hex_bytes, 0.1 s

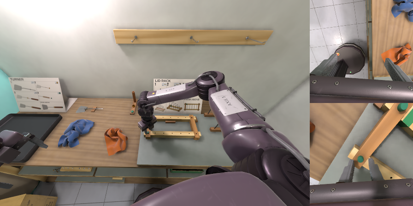R -43 632 369, 1 100 0, 77 0 64, 32. L -434 393 105, 0 100 0, 17 0 99, 110. Base. Camera 719, 0 70 71, 100 0 0

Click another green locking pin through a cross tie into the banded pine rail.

7168AD7D0800800800B4F800800800800800800000800800800
